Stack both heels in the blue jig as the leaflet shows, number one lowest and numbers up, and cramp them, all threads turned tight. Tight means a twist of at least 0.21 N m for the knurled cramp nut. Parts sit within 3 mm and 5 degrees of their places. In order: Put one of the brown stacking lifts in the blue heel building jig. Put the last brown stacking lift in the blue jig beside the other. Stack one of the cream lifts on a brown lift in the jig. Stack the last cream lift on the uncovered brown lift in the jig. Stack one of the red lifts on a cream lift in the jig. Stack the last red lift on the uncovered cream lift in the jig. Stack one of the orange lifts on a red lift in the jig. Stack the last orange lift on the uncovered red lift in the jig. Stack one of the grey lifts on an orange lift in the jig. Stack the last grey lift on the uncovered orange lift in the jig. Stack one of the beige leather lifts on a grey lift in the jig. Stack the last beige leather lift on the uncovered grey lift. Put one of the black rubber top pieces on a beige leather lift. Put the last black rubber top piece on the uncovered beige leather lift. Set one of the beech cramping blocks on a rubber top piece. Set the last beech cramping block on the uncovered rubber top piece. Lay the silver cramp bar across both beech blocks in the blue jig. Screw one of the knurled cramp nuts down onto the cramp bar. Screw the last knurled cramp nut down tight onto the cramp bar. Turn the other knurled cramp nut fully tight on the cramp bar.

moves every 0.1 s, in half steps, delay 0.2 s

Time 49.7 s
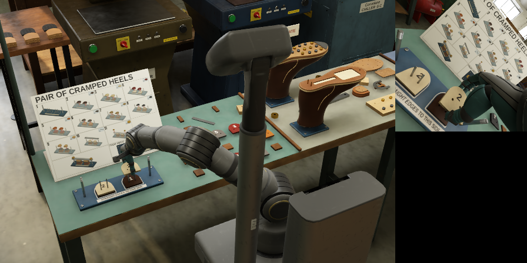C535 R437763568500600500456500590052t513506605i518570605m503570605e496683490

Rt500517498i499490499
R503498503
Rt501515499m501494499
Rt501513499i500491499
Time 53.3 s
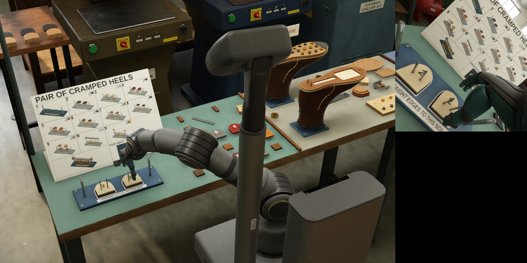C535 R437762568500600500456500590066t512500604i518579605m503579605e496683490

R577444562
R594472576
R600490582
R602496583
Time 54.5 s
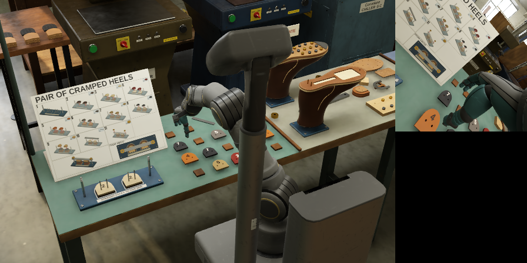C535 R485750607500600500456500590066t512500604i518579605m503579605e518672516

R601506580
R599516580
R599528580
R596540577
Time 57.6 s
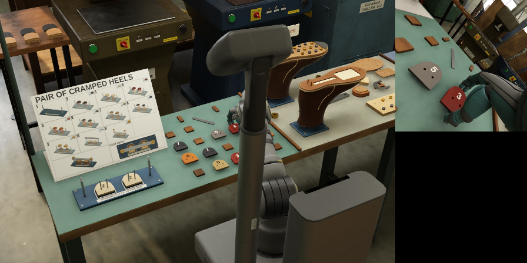C535 R530778643500600500455500589061t513503605i518576605m503577605e536699550

hold
R500500500t500505500i500495500m500495500
R500502500
Ri500495500m500495500
R500500500t500504500i500496500m500496500
R500490500t500507500i500495500m500498500
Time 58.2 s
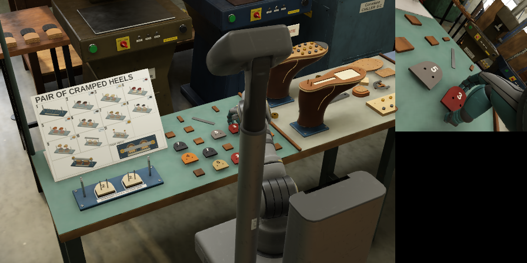C535 R530778643500600500455500589054t513506605i518572605m503573605e536699550

R497480497t501518498i500489499m500495499
R485462488t502528495i499483498m500492499
R467448475
R445434459t502524496i499483498m501490499
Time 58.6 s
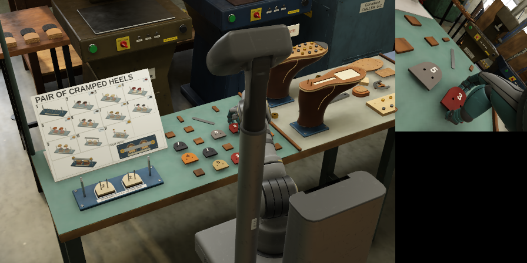C535 R530776643500600500455500589049t513509605i518570605m503571605e535697549

R427430446t501519497i500486498m501492499
R415426436t501514498i500489499m501494499
R411428431t500511499i499492499m500495499
R405432427t500508500i499494500m500497500
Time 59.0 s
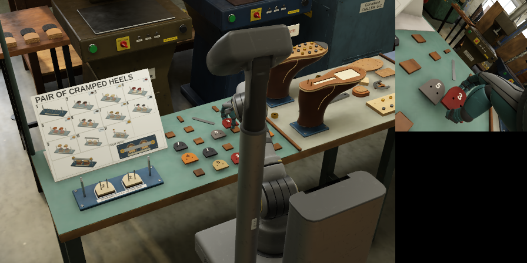C535 R520765635500600500455500589048t513509605i518570605m503570605e529685540

R402442425t500507500i499496500e456454424
R398456423t500506500m501498500
R396468423t500511499i500494499m501496499
R395482421t501516498i500490499m501495499
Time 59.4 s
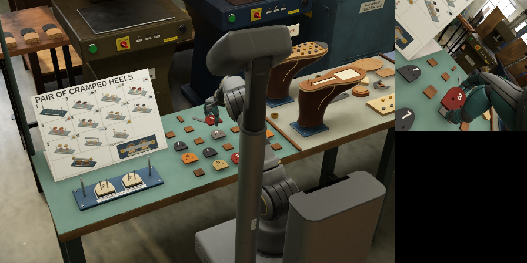C535 R503754622500600501455499589050t513507605i518570605m503570605e522676526

R393490420t501519498i500489499m500494499
R391496418t501517498
R391498418t501515498i499490499
R393500418t501514499i499491500m500495500
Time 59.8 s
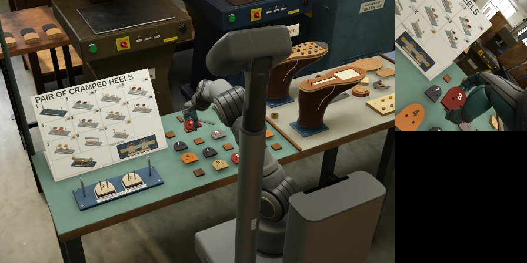C535 R483751608500600500455500589049t513508604i518570605m503570605e516673515

R393500420498502499500t501512499i499492500
R393500420t501511500i499493500m500496500e448518439
R391500420t500510499
R391498418m501496499
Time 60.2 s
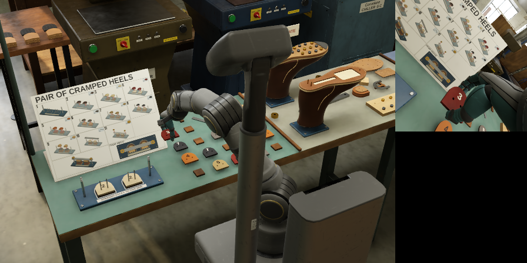C535 R464751593500600500456500590049t513508604i518570605m503570606e508674505

R393500418t500513499i500492499
R393500420m501495499
R393500420
R393500420m500496499
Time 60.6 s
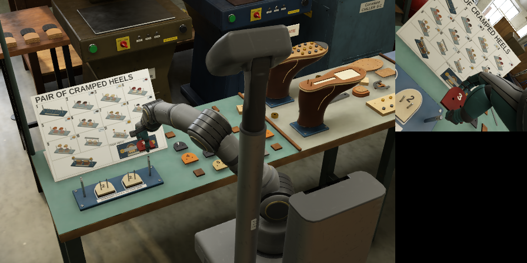C535 R444751578500600499456501590049t513508604i518570605m503570605e500679495

R395506419
R403524427t501511499i499493500e457558466
R417542437
R445554459
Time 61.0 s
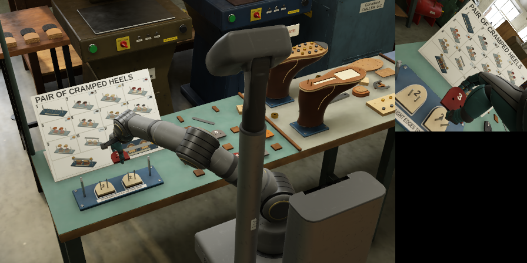C535 R425751564501600499456501590049t512508604i518570605m503570605e492688488

R474556481t501512499
R493544494501500502500
R500528500
hold
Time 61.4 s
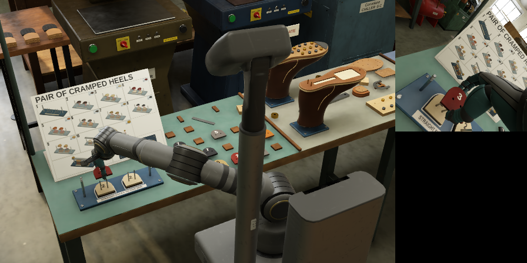C535 R416761557501600499456501590049t513508604i518570605m503570605e488695486

hold
hold
hold
hold
